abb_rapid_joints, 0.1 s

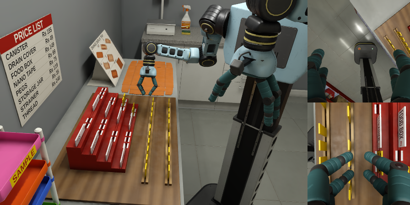R joints -37 13 56 119 60 -95 16, 223 -465 165, 31 24 -92, 64 -77 1, 18, tips 19 -17 131, 19 17 131, -19 16 131, -19 -17 131. L joints 118 24 -104 70 -65 97 -46, 538 134 492, 0 0 -100, 0 -100 0, 112, tips 19 66 131, 19 -66 131, -19 -66 131, -19 66 131. Torso joints 906. Base. Camera 1027 304 774, -64 -57 -51, -68 73 4
T_ROB_R: MoveAbsJ [-37.5,13.2,55.6,119.2,60.4,-95.3,16.5], vmax, fine, tool0;
T_ROB_R: g_MoveTo 17.8;
T_ROB_R: Set_thumb [18.6,-17.0,130.9];
T_ROB_R: Set_index [18.6,17.0,131.1];
T_ROB_R: Set_middle [-18.6,16.1,131.2];
T_ROB_R: Set_ring [-18.6,-16.5,130.9];
T_ROB_L: MoveAbsJ [118.2,24.3,-103.8,69.8,-65.5,97.5,-46.0], vmax, fine, tool0;
T_ROB_L: g_MoveTo 111.7;
T_ROB_L: Set_thumb [18.6,66.1,131.0];
T_ROB_L: Set_index [18.6,-66.1,131.1];
T_ROB_L: Set_middle [-18.6,-66.1,131.0];
T_ROB_L: Set_ring [-18.6,66.1,131.0];
Set_torso [906.4];
Set_base [0.0,0.0,0.0];

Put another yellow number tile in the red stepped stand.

T_ROB_R: MoveAbsJ [-45.3,0.5,52.9,128.7,57.7,-90.9,13.1], vmax, fine, tool0;
T_ROB_R: g_MoveTo 17.0;
T_ROB_R: Set_index [18.6,17.2,131.2];
T_ROB_R: Set_middle [-18.6,15.9,131.2];
T_ROB_R: Set_ring [-18.6,-17.0,131.2];
T_ROB_L: MoveAbsJ [118.2,24.4,-103.8,69.9,-65.5,97.4,-46.0], vmax, fine, tool0;
Set_base [-0.2,0.0,0.0];
